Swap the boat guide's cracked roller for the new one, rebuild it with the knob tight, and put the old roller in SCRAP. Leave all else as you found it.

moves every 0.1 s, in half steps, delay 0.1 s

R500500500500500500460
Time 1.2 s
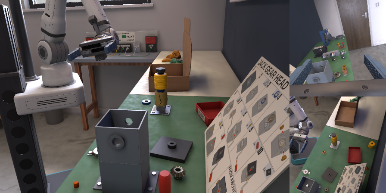C520 R454531429487508401403517515110e419448513

R504500506502504490460
R510502513504510476460
R516506524504520454465
R523510533505530437500
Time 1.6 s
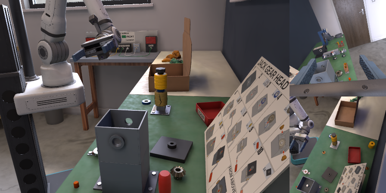C520 R455531430483511402406528520087e419447514

R529510540505536426500
R532510544505538422500
R530510543502540423500
R531510541502542423500
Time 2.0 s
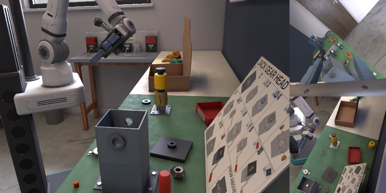C520 R461534439468527409441569541065e422448517

R532512542499544424500
R532510544499546426500
R532512544498548428500
R534510543498550428500
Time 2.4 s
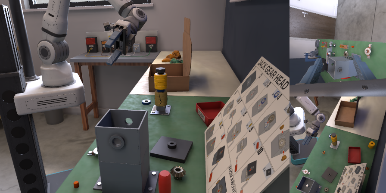C520 R467536448460546421500586550065e424448519

R536512543499554430500
R536510543498556432500
R535512545498558432500
R535510545499560435500
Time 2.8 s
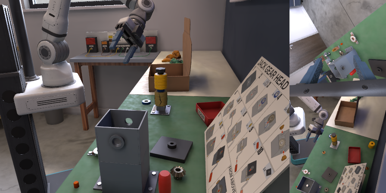C520 R475538457460565436559572537065e425448520

R535510545500562437500
R538510544502564438500
R540510545503566441500
R540508545506568444500
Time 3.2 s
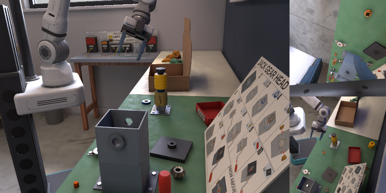C520 R482540467468582453593536501065e423448521

R540508545507570447500
R540508545509572447500
R540508545513574449500
R542506546516574452500
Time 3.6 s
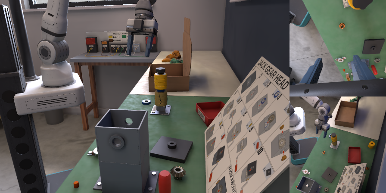C520 R491542476482594470589502454065e422447521

R542506546519574456500
R542504546520574457500
R542504546523576460500
R542504544527576461500
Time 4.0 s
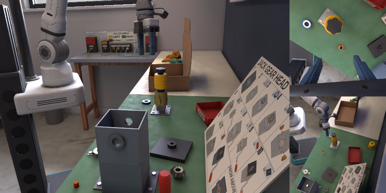C520 R500543486502599488550488414065e419446522

R538504538527566468500
R529502529523550477500
R516500518514530487500
R508500508507514494500
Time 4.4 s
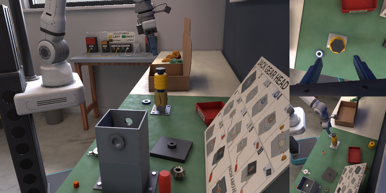C520 R507544493519598500507498400065e417445522

R501500503
hold
hold
R500504500499500502500
R503510499500504504500
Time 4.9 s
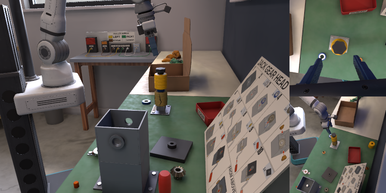C520 R507544493521598501504500400065e416445523

R510524498500510511500
R517538496501516518500
R521548496501518522500
R521552496501518522500
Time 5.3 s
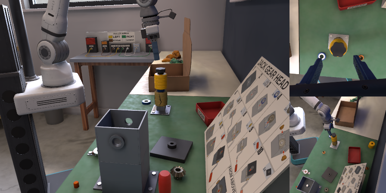C520 R509550493511599500496500400065e423447521

R514550497501516518500
R509546499500510511500
R503536499500506504500
R502526501
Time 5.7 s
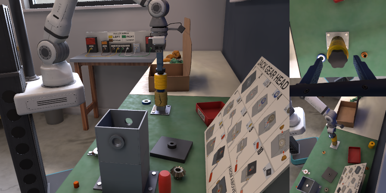C520 R512560492500600500486500401065e435453518

R500514500500500500500
R500506500
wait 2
R500500500500500500460
R500500500500500500460
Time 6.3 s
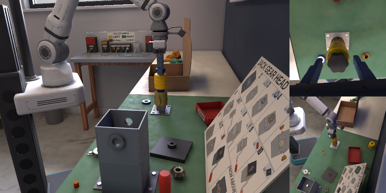C520 R512563492500600500486500401065e437454517

R500500500500500500460
R500500500500500500460
R500500500500500500460
R500500500500500500460
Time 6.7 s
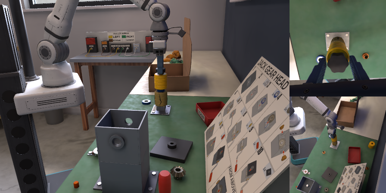C520 R512563492500600500486500401045e437455517

R500500500500500500490
R500500500500500500490
R500500500500500500490
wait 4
R500500500500454500500
R500500500500408500500
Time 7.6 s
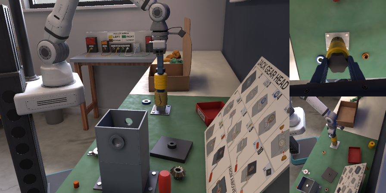C520 R512563492500600500486500401039e437455517

R500500500500384500500
R500500500500382500500
R500500500500382500500
R500500500500382500500
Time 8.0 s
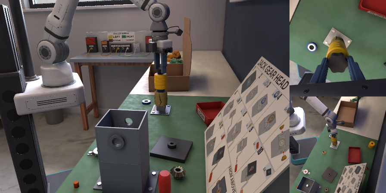C520 R512563492500600500555500416039e437454517

R500500500499382502500
R500500500499384502500
R500500500500384500500
R500500500500382500500
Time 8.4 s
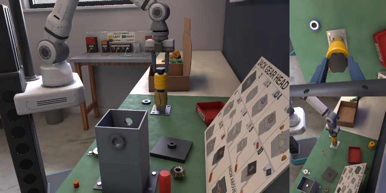C520 R512563492500600500599500485039e437455517

R500500500500382500500
R500500500499384502500
R500500500499384502500
R500500500500382500500
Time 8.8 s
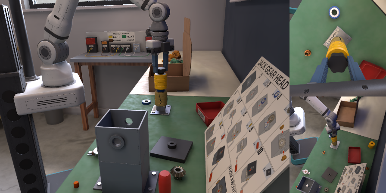C520 R512563492500600500578500563039e437455517

R500500500498382499500
R500500500498382499500
R500500500497384501500
R500500500497384501500
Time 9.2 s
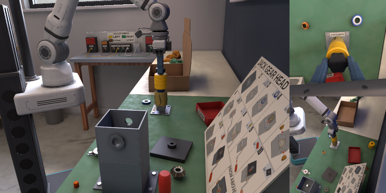C520 R512562492500600501505499600039e437454517

R500500500498382499500
R500500500498382499500
R500500500498382499500
R500500500498384499500
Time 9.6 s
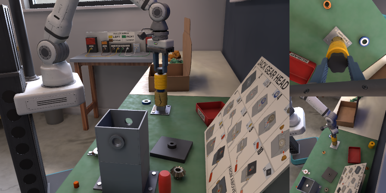C520 R512562492500600501429499571039e437455517

R500500500498384499500
R500500500498382499500
R500500500498382499500
R500500500498384499500
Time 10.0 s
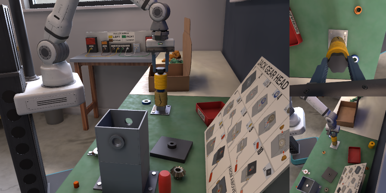C520 R512562492499600500400499495039e437455517

R500500500500384500500
R500500500500388500500
R500500500500418500500
R500500500500452500510
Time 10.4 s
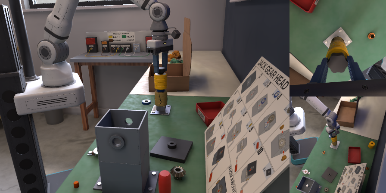C520 R512562492500600500435500424039e437454517

R500500500500480500500
hold
hold
R500500500500508500500
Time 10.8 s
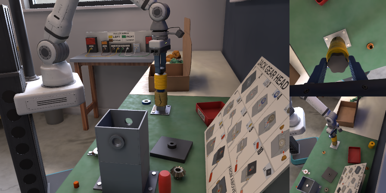C520 R512562492500600500453500412049e437454517

R500498500500546500500
R500498500500588500500
R500500500501612498500
R500500500501616498500
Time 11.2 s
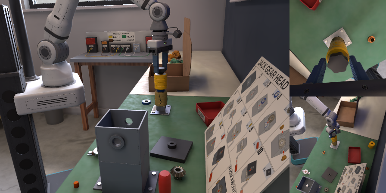C520 R512562492500600500429500430049e437454517

R498500499500616500500
R498498499500618500500
R500500500500618500500
R500500500500616500500
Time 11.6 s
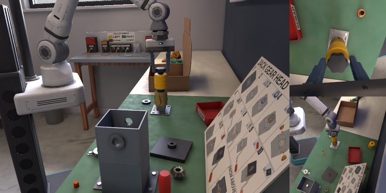C520 R512562492500600500400500506049e437454517

R500500500500616500500
R500498500500618500500
R500498500501618498500
R500500500501616498500
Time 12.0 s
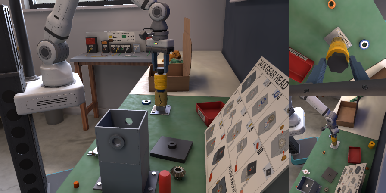C520 R512562492500600500437500578049e437454517

R500500500500616500500
R500500500502618501500
R500500500500618500500
R500500500500616500500
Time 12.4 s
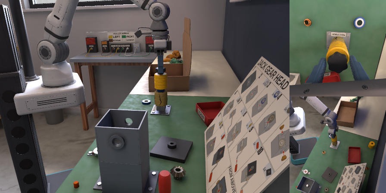C520 R512562492500600500516500599049e437454517

R500498500501616498500
R500500500501618498500
R498500499500618500500
R500500500500616500500
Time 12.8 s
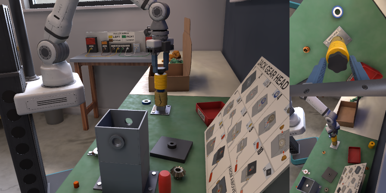C520 R512562492500600500584500554049e437454517

R500498500501616498500
R500498500501618498500
R500500500500618500500
R500500500500616500500
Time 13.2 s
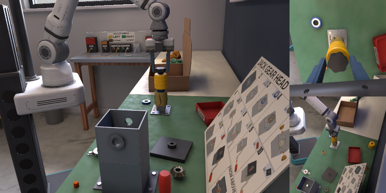C520 R512562492500600500597500474049e436454517

R500500500500616500500
R500498500501618498500
R500500500501618498500
R500500500500610500500
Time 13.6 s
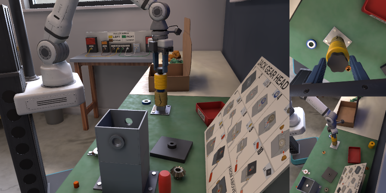C520 R512562492500600500546500411049e437454517

R500500500500580500500
R500500500500546500460
R500498500500520500460
R498498499500508500460
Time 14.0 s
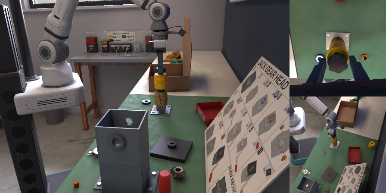C520 R512562492500600500488500401049e437454517

R500500500500502500460
hold
hold
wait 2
R500500500500454500500
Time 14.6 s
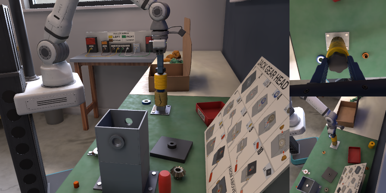C520 R512562492500600500485500401039e437454517

R500500500500406500500
R500500500500384500500
R500500500500384500500
R500500500500384500500
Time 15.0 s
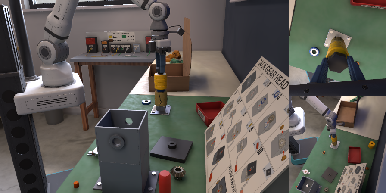C520 R512562492500600500536500407039e437454517

R500500500500382500500
R500500500500382500500
R500500500500382500500
R500500500499384502500
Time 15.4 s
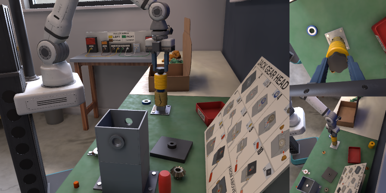C520 R512562492500600500593500464039e437454517

R500500500497384501500
R500500500500382500500
R500500500500382500500
R500500500500382500500
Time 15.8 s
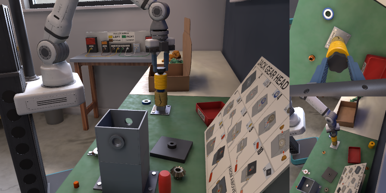C520 R512562492500600500589500545039e436454517

R500500500499382502500
R500500500497384501500
R500500500498384499500
R500500500500382500500
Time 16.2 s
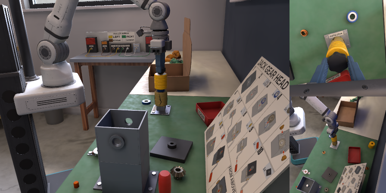C520 R512562492500600500526500597039e437454517

R500500500497382501500
R500500500498382499500
R500500500498384499500
R500500500498384499500
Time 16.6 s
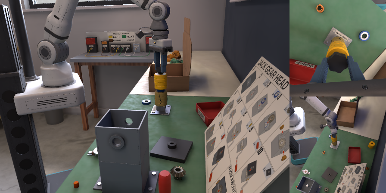C520 R512562492500600501446500584039e437454517

R500500500498382499500
R500500500498382499500
R500500500498382499500
R500500500498384499500
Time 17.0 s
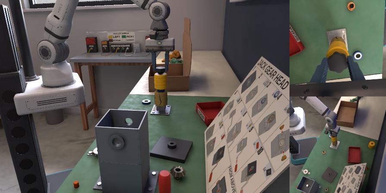C520 R512562492500600500401500516039e437454517

R500500500500384500500
R500500500500382500500
R500500500500388500500
R500500500500418500500
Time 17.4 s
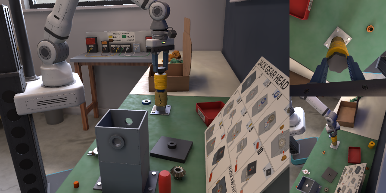C520 R512562492500600500422500438039e437454517

R500500500500452500510
R500500500500480500500
R500500500500494500500
hold
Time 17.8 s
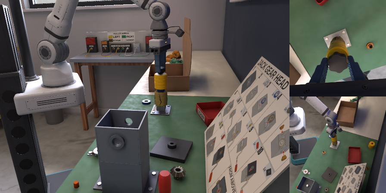C520 R512562492500600500453500412045e437454517

R500500500500508500500
R500500500500546500500
R500500500500588500500
R500498500500612500500
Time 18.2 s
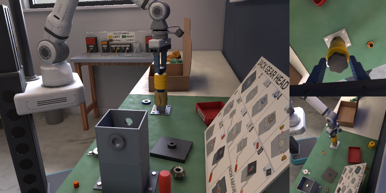C520 R512562492500600500443500418049e437454517

R500498500500618500500
R500498500500618500500
R498500499500616500500
R498500499500616500500
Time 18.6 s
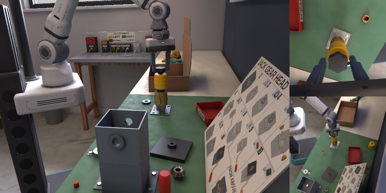C520 R512561492500600500401500485049e437454517

R500500500500618500500
R500500500500618500500
R500500500500616500500
R500498500500616500500
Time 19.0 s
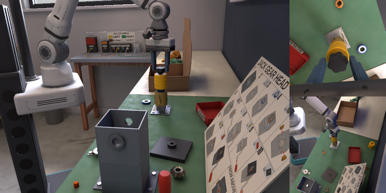C520 R512562492500600500423500563049e437454517

R500498500500618500500
R500500500500618500500
R500500500500616500500
R500500500500616500500
